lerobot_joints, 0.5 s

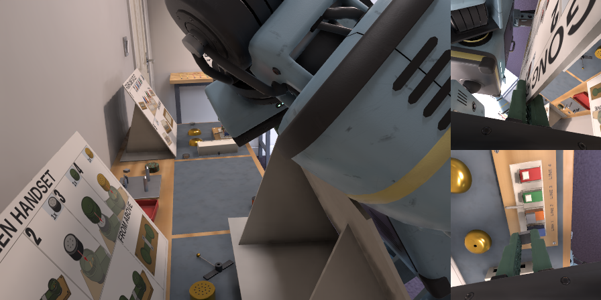R joints 142 102 -95 90 -93 106 -107, 321 -673 88, 1 2 -100, -100 -9 -1, 15. L joints 140 70 -71 94 157 -114 158, 351 328 336, -39 -65 -65, 88 -3 -48, 3. Torso joints 350. Base. Camera 470 710 460, -10 -93 -34, -99 12 -3
{"right_j1.pos": 142.4, "right_j2.pos": 102.3, "right_j3.pos": -95.0, "right_j4.pos": 90.0, "right_j5.pos": -93.3, "right_j6.pos": 105.5, "right_j7.pos": -107.4, "right_grip.pos": 13, "left_j1.pos": 140.1, "left_j2.pos": 70.2, "left_j3.pos": -70.9, "left_j4.pos": 94.3, "left_j5.pos": 156.8, "left_j6.pos": -113.9, "left_j7.pos": 157.6, "left_grip.pos": 3, "t1.pos": 350.4, "forward.pos": 0.0, "left.pos": 0.0, "turn_left.pos": 0.0}

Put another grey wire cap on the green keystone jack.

{"right_j1.pos": 140.4, "right_j2.pos": 101.7, "right_j3.pos": -97.5, "right_j4.pos": 80.8, "right_j5.pos": -95.0, "right_j6.pos": 100.5, "right_j7.pos": -111.0, "right_grip.pos": 0, "left_j1.pos": 140.4, "left_j2.pos": 70.1, "left_j3.pos": -71.0, "left_j4.pos": 94.3, "left_j5.pos": 156.6, "left_j6.pos": -114.0, "left_j7.pos": 158.5, "left_grip.pos": 0, "t1.pos": 350.5, "forward.pos": 0.0, "left.pos": -0.2, "turn_left.pos": 0.0}
